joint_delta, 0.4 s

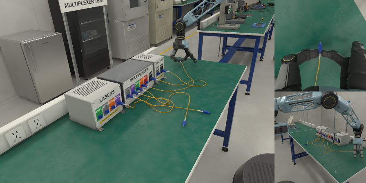R joints 57 76 38 66 124 -52 -34, 725 -541 30, 1 -10 -99, -90 -44 3, 6, tips 0 -16 157, 30 107 171, 0 13 159, -30 107 170. Torso joints 610. Camera 516 1005 585, 31 -83 -46, -95 -32 -7

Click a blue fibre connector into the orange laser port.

R501499501500501499499494t500520486i500501499m500468475r500497502
